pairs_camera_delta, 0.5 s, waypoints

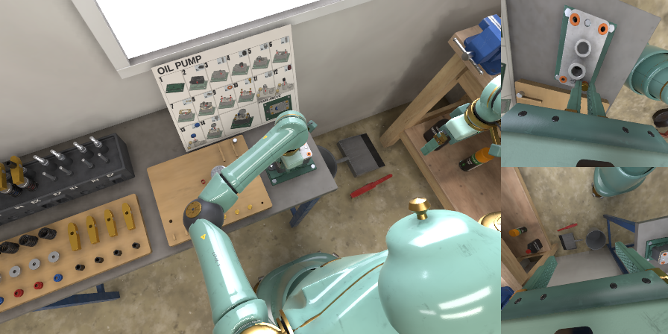R 505 -64 788, 0 35 94, -93 36 -13, 110. L 96 -14 924, 0 35 94, 42 85 -32, 12. Base. Camera 953, 0 -35 -94

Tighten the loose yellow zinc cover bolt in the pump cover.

R: position x=+0 y=+0 z=+0 | L: position x=+1 y=+0 z=+0 rotation rx=-0.2 ry=-1.5 rz=-3.7 grip=+15 | base forward=+0 left=+0 turn_left=+0.0
